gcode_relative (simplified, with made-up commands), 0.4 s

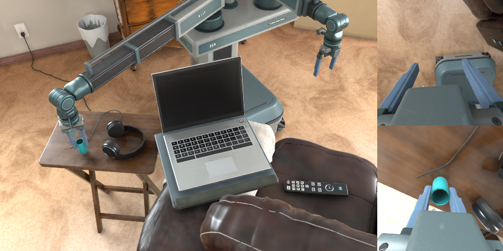R 328 -904 663, 0 0 -100, 21 98 0, 31. L 476 171 664, 0 0 -100, 0 -100 0, 80. Camera 1334 -925 1734, -61 29 -74, 48 88 -5

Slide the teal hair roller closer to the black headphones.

T1 G91 G1 X-2.0 Y5.4 Z0.0 A0.0 B0.0 C-1.9 S29.0
T2 G91 G1 X0.0 Y0.1 Z0.0
